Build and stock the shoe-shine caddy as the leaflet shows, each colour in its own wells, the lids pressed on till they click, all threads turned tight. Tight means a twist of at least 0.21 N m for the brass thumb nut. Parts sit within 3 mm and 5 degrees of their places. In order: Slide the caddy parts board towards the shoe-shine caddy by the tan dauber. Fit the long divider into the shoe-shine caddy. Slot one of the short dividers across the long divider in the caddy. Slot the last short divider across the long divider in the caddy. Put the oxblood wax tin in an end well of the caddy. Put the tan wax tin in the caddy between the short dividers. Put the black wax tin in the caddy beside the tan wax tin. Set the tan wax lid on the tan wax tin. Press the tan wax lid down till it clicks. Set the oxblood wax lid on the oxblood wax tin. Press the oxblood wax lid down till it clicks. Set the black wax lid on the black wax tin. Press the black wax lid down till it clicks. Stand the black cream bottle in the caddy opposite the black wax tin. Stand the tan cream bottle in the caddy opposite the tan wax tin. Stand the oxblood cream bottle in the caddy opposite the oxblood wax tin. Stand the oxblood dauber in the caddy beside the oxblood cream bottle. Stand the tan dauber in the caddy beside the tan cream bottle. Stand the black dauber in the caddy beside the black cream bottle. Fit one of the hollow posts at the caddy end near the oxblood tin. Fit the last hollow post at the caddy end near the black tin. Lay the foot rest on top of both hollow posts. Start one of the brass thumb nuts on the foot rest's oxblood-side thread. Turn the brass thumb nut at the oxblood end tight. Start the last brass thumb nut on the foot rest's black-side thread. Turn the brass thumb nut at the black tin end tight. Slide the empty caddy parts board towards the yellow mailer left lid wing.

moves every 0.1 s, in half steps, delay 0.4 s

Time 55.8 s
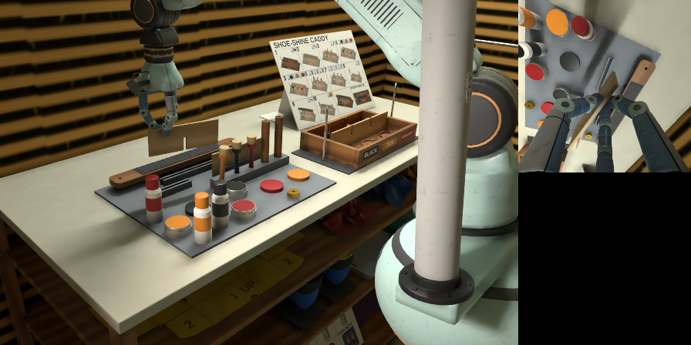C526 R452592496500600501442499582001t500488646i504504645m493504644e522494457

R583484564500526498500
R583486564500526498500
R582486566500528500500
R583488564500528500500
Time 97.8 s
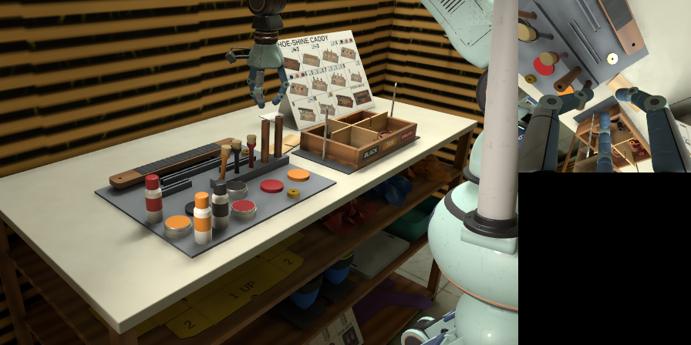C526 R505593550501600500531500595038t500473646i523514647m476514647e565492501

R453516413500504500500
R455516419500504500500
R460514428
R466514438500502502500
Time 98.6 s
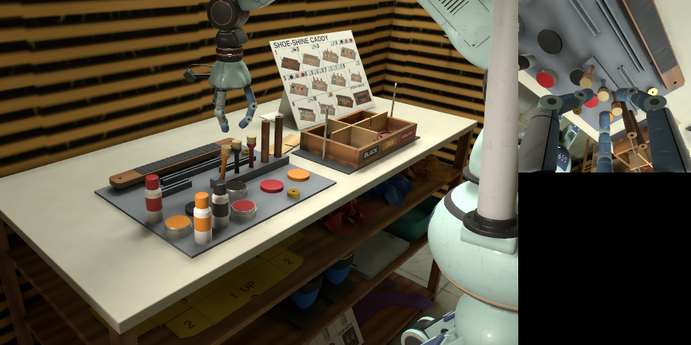C526 R484597513501600500537499593038t500473646i523514647m476514647e556492486

R496510497
hold
hold
R502500500
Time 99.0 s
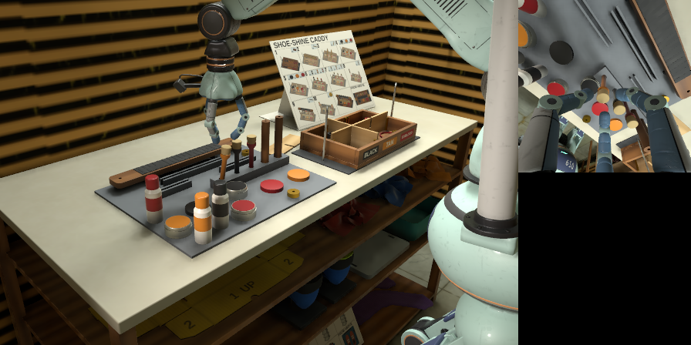C526 R481600506501600500539500592038t500473646i523514647m476514647e552494483

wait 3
R504514501
R506528499
R504542501
R502550500
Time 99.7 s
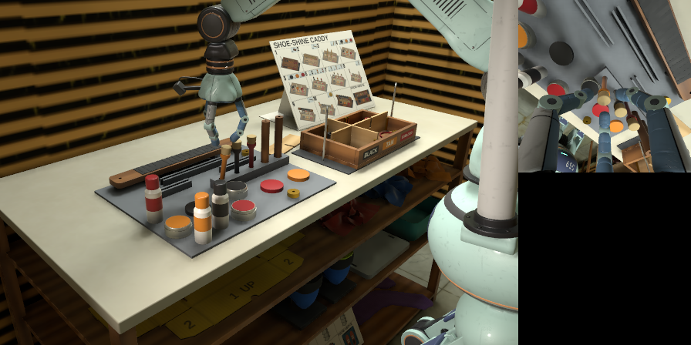C526 R480601506501600500539500592038t500473646i523514647m476514647e552494483

R502554500
R500552500
R500548500502500502500
R500540500
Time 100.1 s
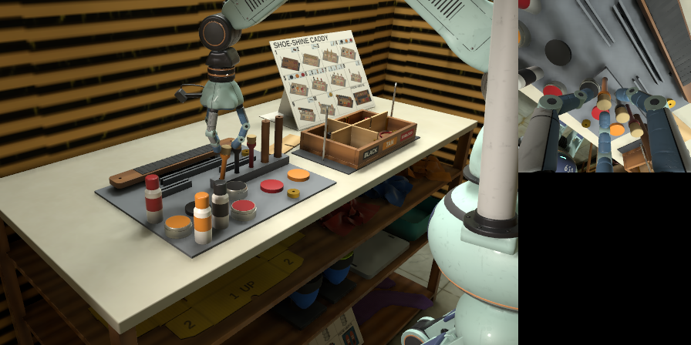C526 R481607506501600500539500592038t500473646i523514647m476514647e550496484

R500528500
R500518500
R500510500
hold
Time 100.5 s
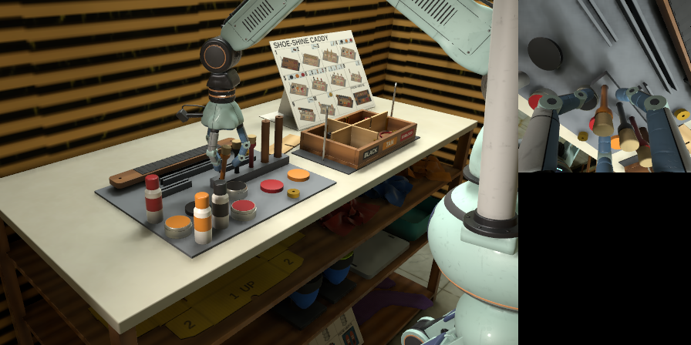C526 R481617506501600500539500592038t500473646i523514647m476514647e547501485

hold
R500500500t500504500i496497500m504498500
hold
Rt500504500i496497500m504498500
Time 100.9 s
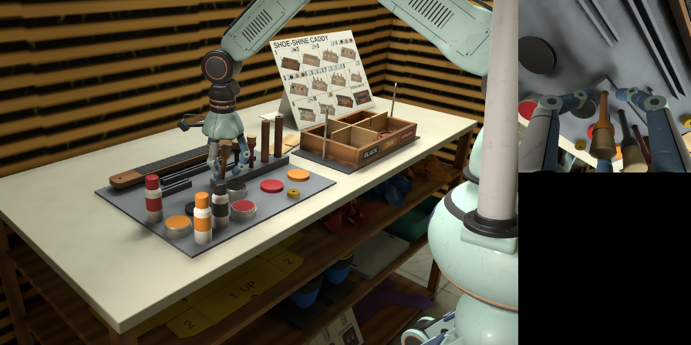C526 R481623506500600500539500592038t500473646i523514647m476514647e545504486

Rt500504500i495497500m504497500
Rt500504500i495498500m504497500
Rt500504500i495498500m504497500
Rt500504500i495497500m504498500
Rt500504500i495497500m505498500
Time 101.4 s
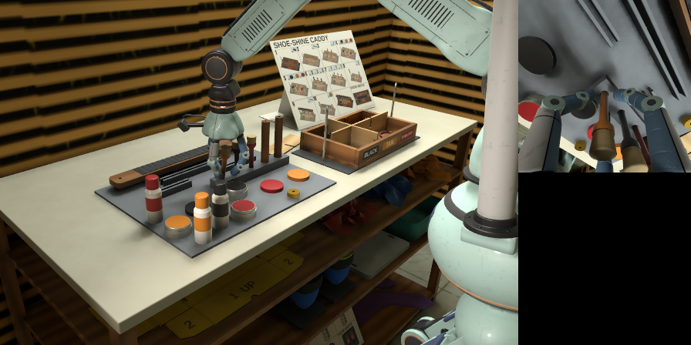C526 R481623506500600500539500592030t500477646i520511647m480512647e545504486

Rt500504500i495497500m505498500
Rt500504500i495497500m505497500
Rt500504501i495497500m505497500
Rt500504500i499499499m505497499
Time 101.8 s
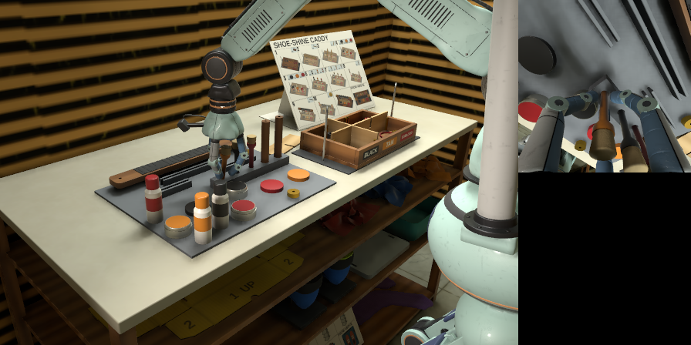C526 R481623506500600500539500592020t500481646i515509647m484509647e545504486

Rt500501500i497498499m501499500
Rt500505497i491495495m507496496
Rt500509495i486492492m511493493
Ri486492492m512493493
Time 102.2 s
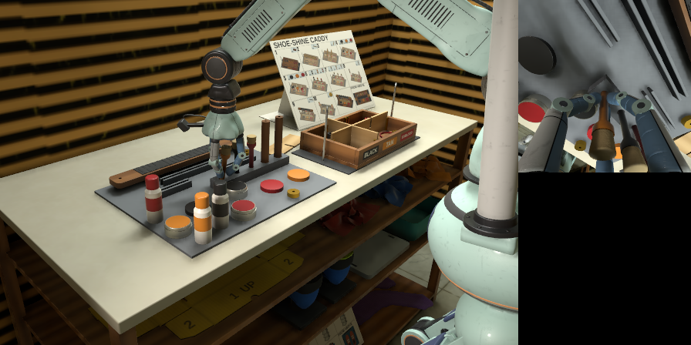C526 R481623506500600500539500592011t500486646i511506647m489507647e545504486

hold
hold
R497500495
R493500493
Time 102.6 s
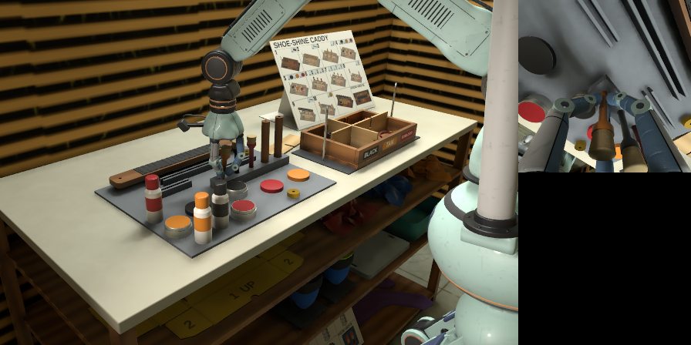C526 R481623506500600500539500592007t500487647i509506647m490506647e545504486

R490500490
R487500485t500510495i486491491m513493492
R482500480t500511494i485489490m514492491
R478500477t500512494i484487489m516490490
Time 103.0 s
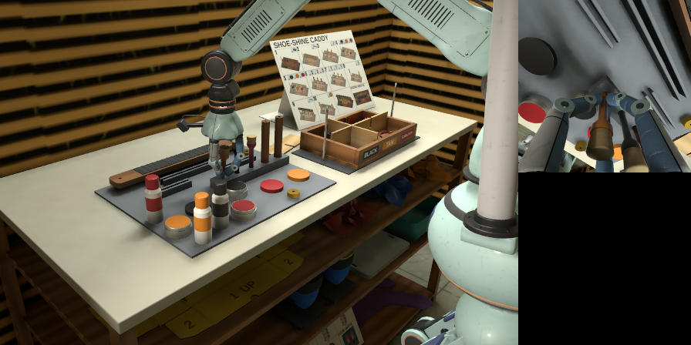C526 R481623505500600500539500592007t500487646i509506647m491505647e545504485

R475500474
R473500472m516491490
R471500472
R473500474
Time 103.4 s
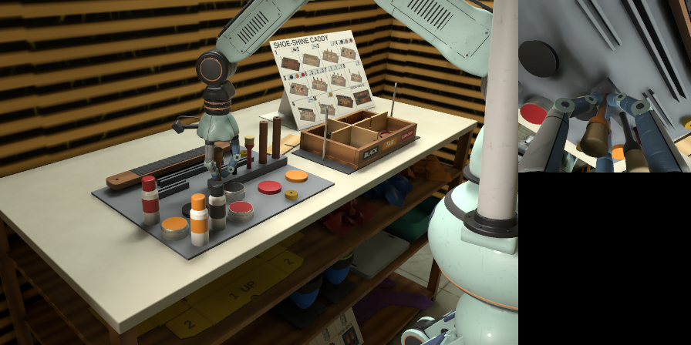C526 R479623503500600500539499592007t500488646i508507647m490506646e544505484

R476500477
R480500479
R483500482
R485500485
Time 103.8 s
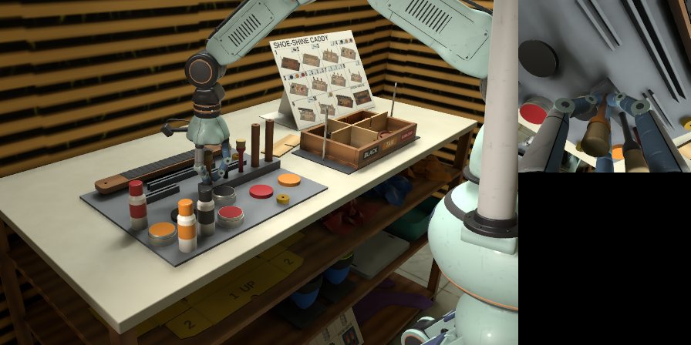C526 R473623497500600501539499592006t500488646i508506647m491506646e541507481

R486500487
R490500490
R493500493
hold
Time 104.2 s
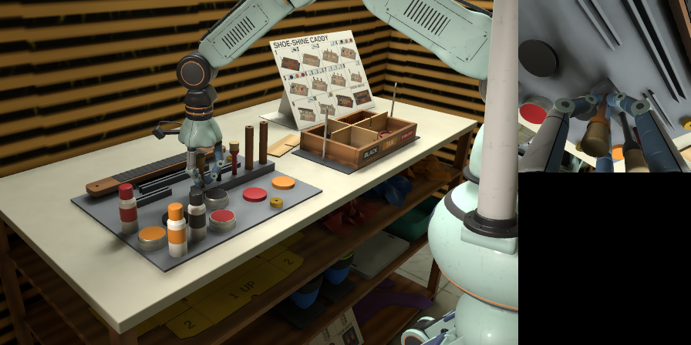C526 R470623493500600501539499592006t500488646i508506647m491506646e539509479

R498500500i485487489
R500500502t500509495i489490492m513493492
Rt500503499i496497498m504498498
R500500500t500499500i501501500m499501500
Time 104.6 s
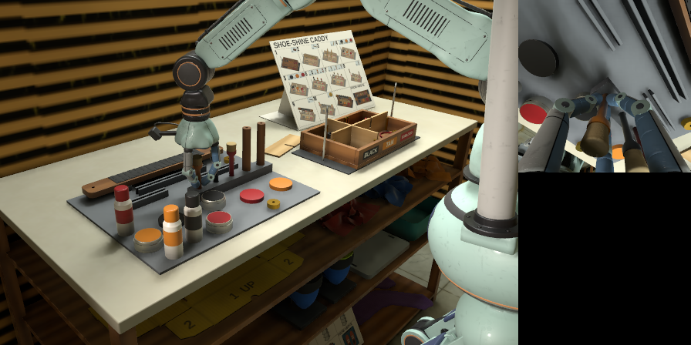C526 R468623492500600501539499592006t500488646i508506647m491506646e538510478

Rt500497500i502502500m497502500
Rt500495500i504503500m496503500
Rt500484500i515508499m486508500
Rt500488500i513507499m488507500
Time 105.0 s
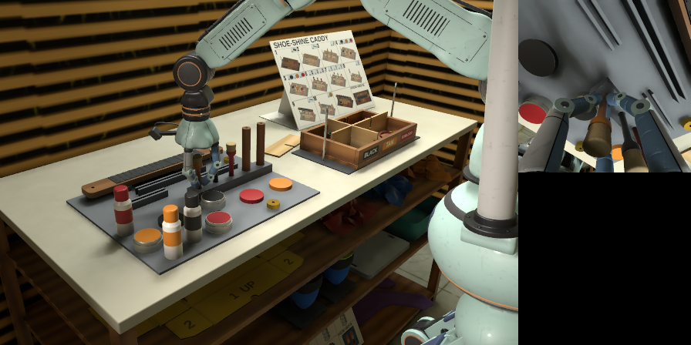C526 R468623492500600500539500592008t500487647i509506647m490506646e538510478

Rt500492500i510505500m491505500
Rt500499500i504501500
Rm499500500
hold
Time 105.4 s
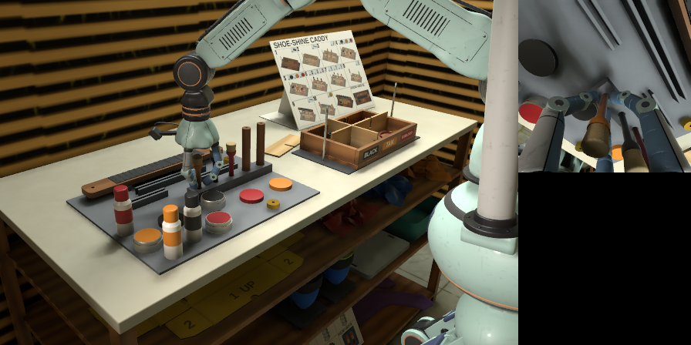C526 R468623492500600500539500592027t500477647i517511647m483511646e538510478

hold
R501482496
R502464492
R502458492
R501456496
R500442500
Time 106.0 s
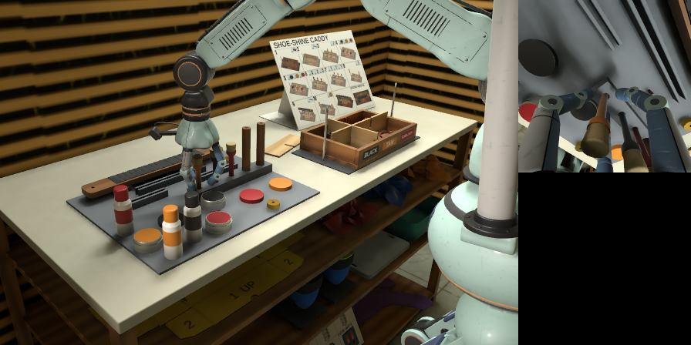C526 R468623492500600500539500592038t500473647i524513647m477514646e538510478

R500426502t500494500i505503500m495503500
R504414509500494500500t500482500i515509500m485509500
R510414518500486498500t500472500i524514500m475514500
R523428539500478498500m479512500
